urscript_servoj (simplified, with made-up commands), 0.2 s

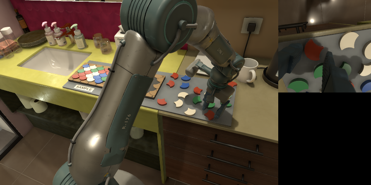R joints 26 32 104 15 45 -13, 535 -198 868, 8 17 -98, 40 90 19, 43. Torso joints 109. Base. Camera -75 -242 1500, 65 37 -67, 40 -91 -12
servoj([0.4591, 0.5659, 1.8111, 0.2664, 0.7850, -0.2339])
rq_move(132)
set_torso([0.109])
set_base([0.000, 0.000, 0.0000])

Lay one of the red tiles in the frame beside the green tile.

servoj([0.4608, 0.5825, 1.8095, 0.2699, 0.7740, -0.2492])
set_base([0.000, 0.000, 0.0001])
